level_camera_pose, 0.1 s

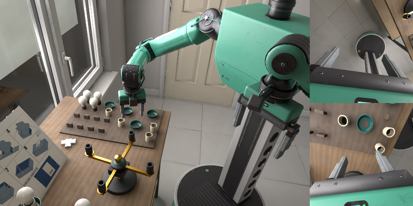R -74 687 824, 0 100 0, 98 0 21, 72. L 260 397 407, 0 100 0, -54 0 84, 110. Base. Camera 840, 2 60 80, 100 -4 0
R482672456500600500598500521072 L565599352500600500446500584110 B500500500

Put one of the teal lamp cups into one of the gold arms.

R483680467500600501596499526072
